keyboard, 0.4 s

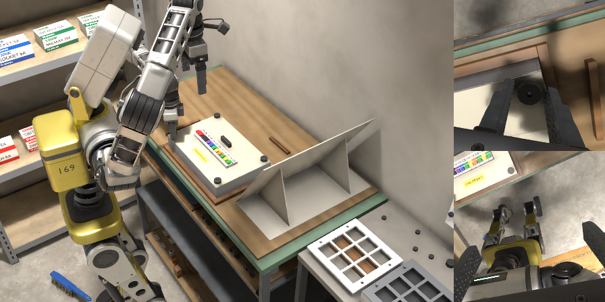R -106 749 1155, 0 100 0, 40 0 -92, 110. L -224 1187 1479, 0 100 0, -9 0 100, 34. Base. Camera 1281, -2 66 76, 100 3 0

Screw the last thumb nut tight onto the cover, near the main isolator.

L> r62 z26
